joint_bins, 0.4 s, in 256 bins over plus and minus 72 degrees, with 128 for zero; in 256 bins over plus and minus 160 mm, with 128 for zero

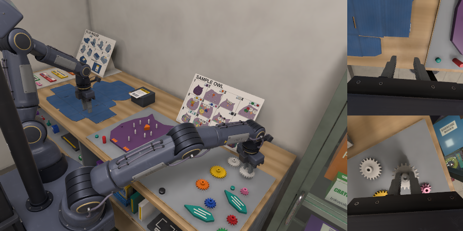R joints 24 53 5 41 -24 67 2, 647 -484 73, 20 -8 -98, -34 -94 0, 18. L joints -17 11 -34 112 -16 55 -8, 375 331 112, 0 0 -100, 0 -100 0, 38. Torso joints 508. Base. Camera -141 -694 799, 65 53 -55, 67 -74 7

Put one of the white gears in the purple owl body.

114 117 128 153 121 122 152 0 128 128 128 128 128 128 128 89 128 128 128 128
